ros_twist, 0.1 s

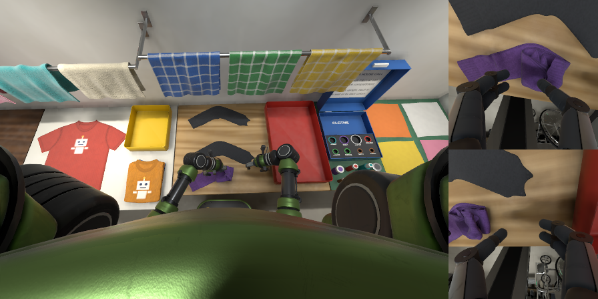R 337 -167 102, 0 14 -99, 0 -99 -14, 52, tips 0 -35 145, 12 34 146, -12 34 146. L 321 50 90, 0 -1 -100, 15 -99 1, 45, tips 0 32 145, 12 -31 147, -12 -30 147. Base. Head 0 69. Camera 88 0 1016, 36 0 -93, 0 -100 0

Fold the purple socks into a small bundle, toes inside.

right_twist: {linear: {x: 0.001, y: -0.021, z: -0.004}, angular: {x: 0.00, y: 0.00, z: 0.00}}
right_gripper: {position: 0.053}
right_thumb: {thumb_x: 0.000, thumb_y: 0.000, thumb_z: 0.000}
right_index: {index_x: 0.000, index_y: 0.000, index_z: 0.000}
right_middle: {middle_x: 0.000, middle_y: 0.000, middle_z: 0.000}
left_twist: {linear: {x: -0.046, y: 0.133, z: -0.033}, angular: {x: 0.07, y: 0.01, z: 0.28}}
left_gripper: {position: 0.049}
left_thumb: {thumb_x: 0.000, thumb_y: 0.013, thumb_z: 0.000}
left_index: {index_x: 0.000, index_y: 0.000, index_z: 0.000}
left_middle: {middle_x: 0.000, middle_y: 0.000, middle_z: 0.000}
cmd_vel: {linear: {x: 0.000, y: 0.000}, angular: {z: 0.00}}
head: {pan: 0.00, tilt: 0.00}
